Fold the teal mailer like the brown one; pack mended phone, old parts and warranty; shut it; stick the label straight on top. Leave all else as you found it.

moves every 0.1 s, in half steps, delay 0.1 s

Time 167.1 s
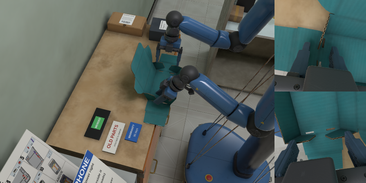C553 R541744478495598480403500523093e620710481 L526750427452587512523500597040e617713372

R501516502
R503512501500500500475
R503514496
R501516493501500497460 L498500501
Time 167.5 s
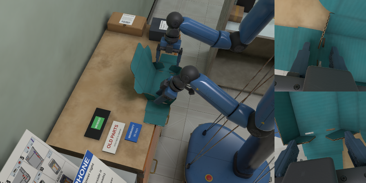C553 R541744477494598480403499523093e620710481 L527750427451587512524500597040e617713372

R500518491501500497460
R500520491499500498460 L497502499500500500496
R501516493499500498474 L496512500
R499512494499500498496 L492524502
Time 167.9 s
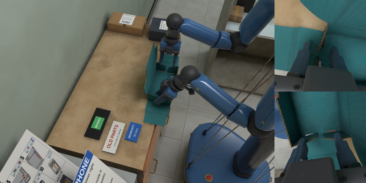C553 R541746476495598480403500524042e621710481 L527751427451587512524500597037e617713372

L489528501
R499506498 L491526500500500500476
L496518504
L497508508500500500478
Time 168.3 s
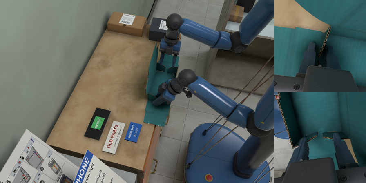C553 R541745476495598480403500524050e620710481 L525756428451587512523500597012e617713373

L498504505
hold
hold
L500504500
L500516500
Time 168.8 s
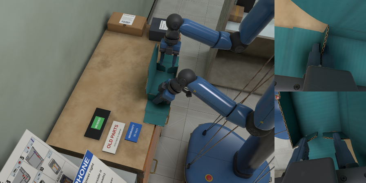C553 R541745476495598480403500524050e620710481 L525756429451586511523500597007e616713373

L500526500
L499530498
hold
hold
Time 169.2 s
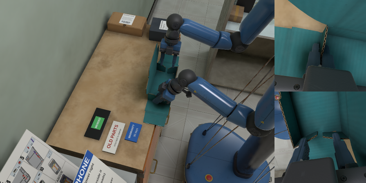C553 R541745476494598480403499524049e620710481 L525757429450586512524500597007e616713373

hold
R502484504498512501500
R504464507496528506494
R499470512494538514500
R500490513490542516489
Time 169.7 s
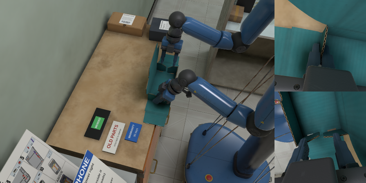C553 R542741477487597479407496537048e625711481 L525757429450586512524500597007e616713373

R502498513487544513500
R503500514484546508496
R504500513479546499500
R506500513476544492496
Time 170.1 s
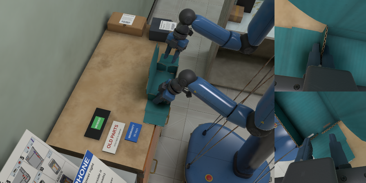C553 R544740480471593476426495567035e634713480 L525757429450586512524500597007e616713373

R508502512476544488500
R508502512475544486496
R506500513476544483500
R506500513476544483496
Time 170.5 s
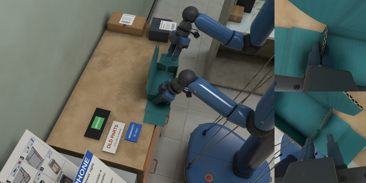C553 R547740483470590468454516587027e636713481 L525757429450586512524500597007e616713373

R508502512476544483500
R508502512477544480496
R508502512478546478500
R508502512478546478496
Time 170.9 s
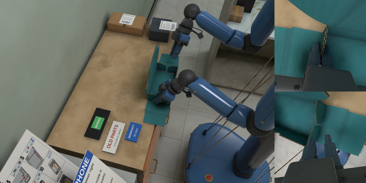C553 R549739485471588462490537592019e637713481 L525757429450586512524500597007e616713373

R509502513479546479500
R509504518477544480495
R516512532472540485500
R526522552470536493490
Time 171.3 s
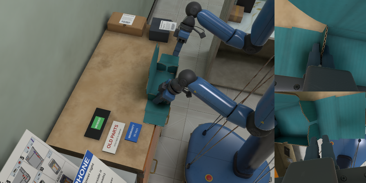C553 R552740489470585456527551581010e639713481 L525757429450586512524500597007e616713373

R533532566467526501500
R537542573468514507500
R532552569470510513500
R525562555475508513500
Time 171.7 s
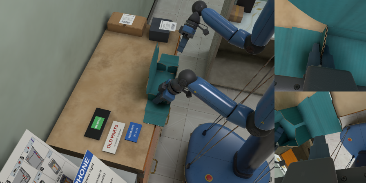C553 R561747504459571442538570560000e640713482 L525757429450586512524500597007e617713373

R509572527483504506500
R494574501492502502500
R492548493
hold
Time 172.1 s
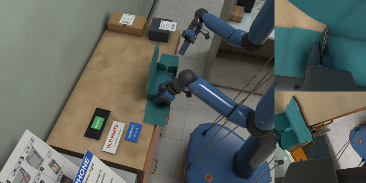C553 R563762508454561436536579549000e638713484 L525757429450586512524500597007e617713373

hold
R497502499500500500500
hold
hold
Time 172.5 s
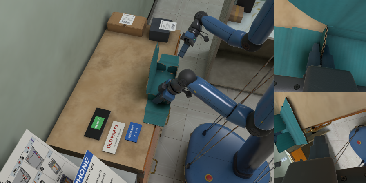C553 R563763508454561436536579550000e639713484 L525757429450586512524500597007e616713373

hold
hold
R494502501
R491502500
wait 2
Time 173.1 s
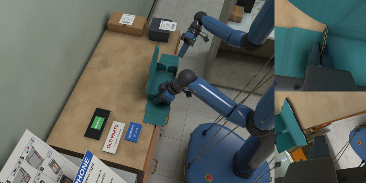C553 R562763508454561436536579550000e638713484 L525757429451586512524500597007e616713373

R490500485
R485500470
R484500463
R485496465
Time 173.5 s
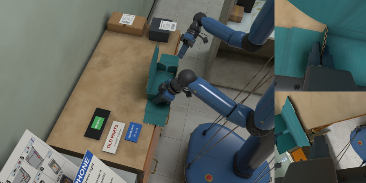C553 R561763504454561436536579550000e640713482 L525757429451586512524500597007e616713373

R484472481496500502500
R481448498495500503500
R465452511495496503500
R447466515496492502500
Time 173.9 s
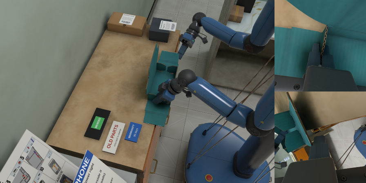C553 R557755500453559435535580548000e639713483 L525757429451586512523500597007e616713373

R437472513496492502500
R438470506496492502500
R445466494496490502500
R452462479497486504524
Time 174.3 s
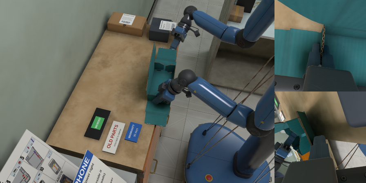C553 R545748502457557430530582548000e628711491 L525757429450586512523500597007e617713373

R460468464501480515500
R467478452504474525540
R470488444506472530540
R469496442511474530540
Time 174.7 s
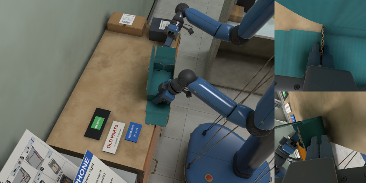C553 R537741494462552424510584553022e624710492 L525757429450586511523500597007e616713373

R470502444516482528538
R470506445524492526500
R476510447533504521500
R482510455538514519493
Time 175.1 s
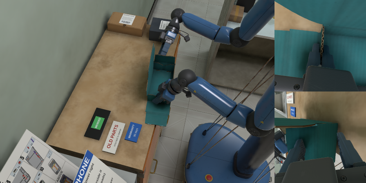C553 R531742481459556428486574566067e627711486 L525757429450586512523500597007e616713373

R491510469540520513500
R496512482543524510489
R497514490543524510500
R499514494541524511494
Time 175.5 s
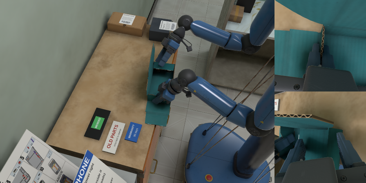C553 R530743475444570456491548587056e641713479 L525757429450586511523501597007e616713373

R501516497539526512500
R501518502537526515493
R500520504537528515500
R500526504537528511494
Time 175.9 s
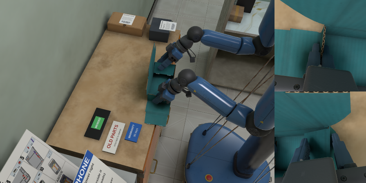C553 R531746475431571490507520598044e652713479 L525757429450586511523501597007e616713373

R500532509536526504500
R501538511531520495490
R499522516518512496487
R501512515505504497490
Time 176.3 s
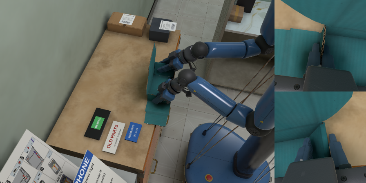C553 R532751477429567520523495597030e652713480 L525757429450586511523501597007e616713373

R501506515501502497490
R501504520501504497490
R500502518503504496490
R497504513504504496490
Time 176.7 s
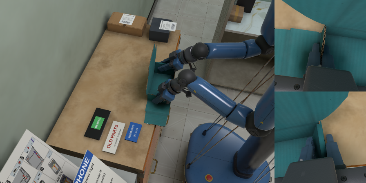C553 R533750478428567519523496597023e653713480 L525757429450586512523500597007e616713373

R495506507504504496490
R494506505504504496490
R495506503
hold
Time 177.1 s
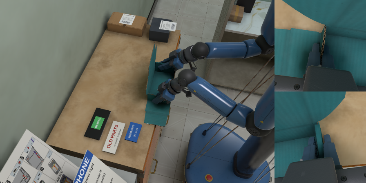C553 R533750478428567520523496597016e653713480 L525757429450586512523500597007e616713373

hold
hold
R495508503
hold
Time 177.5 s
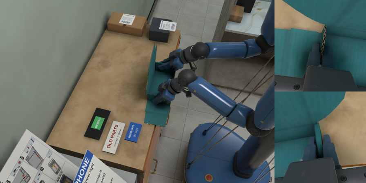C553 R533750478429567520523495597016e653713480 L525757429450586511523501597007e616713373

hold
R494506501500502496490
hold
hold
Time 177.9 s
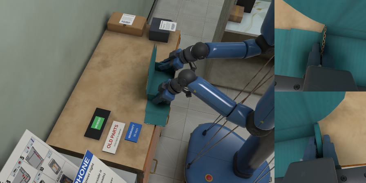C553 R533750479429568520523495597015e653713480 L525757429450586511523501597007e616713373

hold
hold
hold
hold
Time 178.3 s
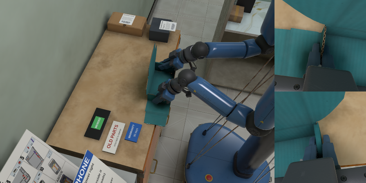C553 R533750479429568520523495597014e653713480 L525757429450586511523501597007e616713373

R496502500500500500500
hold
hold
hold
R496502500500500500500
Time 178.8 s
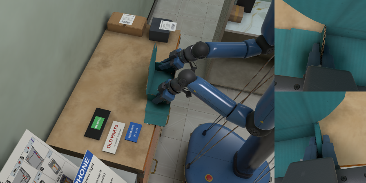C553 R533750478429567519522496597013e653712480 L525757429450586512523500597007e616713373

hold
hold
hold
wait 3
R488512504503502496500
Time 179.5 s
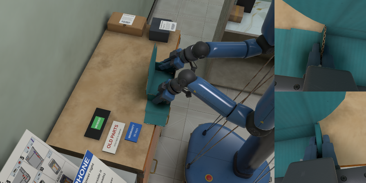C553 R533750478428567518521496598013e654712480 L525757429450586512523500597007e616713373

R480522505
R477526507503500496509
R475532508
R478542509501500497500
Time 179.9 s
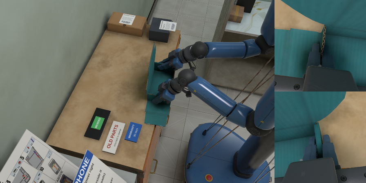C553 R531751479428567518519495598015e651713480 L525757429450586511522501597007e616713374

R482550509501502497506
R488538508
R490530507
hold
